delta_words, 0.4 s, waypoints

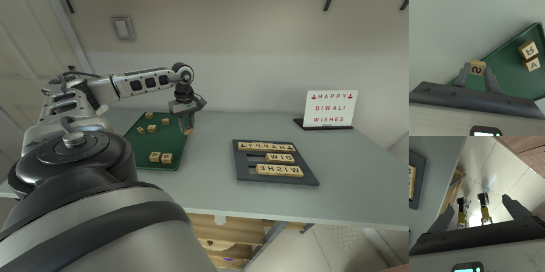R 344 206 36, 0 100 0, 61 0 -79, 110. L -71 315 471, 0 100 1, -82 0 -57, 33. Base. Head 52 37. Camera 390, 0 61 80, 100 0 0

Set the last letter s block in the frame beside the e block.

R right 0 L right 79 near 58 cw 44 close 13 B500500500
